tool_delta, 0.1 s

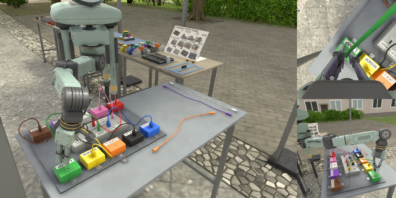R -271 535 573, -27 96 4, 14 0 99, 11. Base. Camera 628, 2 46 89, 100 -3 0

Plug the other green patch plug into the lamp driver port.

R499501501500501500491 B500500500
